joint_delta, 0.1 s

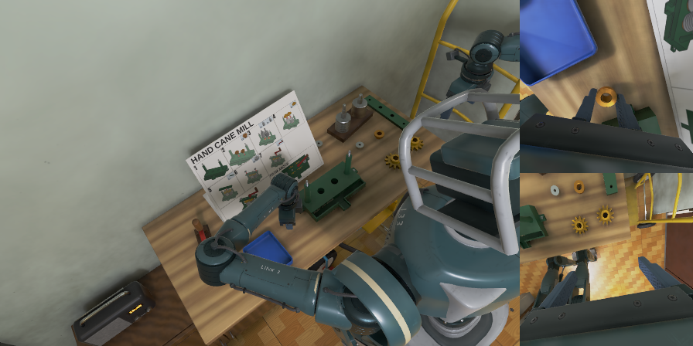R joints 20 126 -14 127 123 -78 22, 287 -385 268, 0 0 -100, 0 -100 0, 110. L joints 90 38 -110 108 -96 71 -57, 414 147 37, -1 0 -100, 79 -61 -1, 35. Torso joints 379. Base. Camera -23 404 1053, 53 -23 -82, -57 -81 -14

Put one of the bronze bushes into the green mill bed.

R501500499500500500500500 L515490513540508521584490
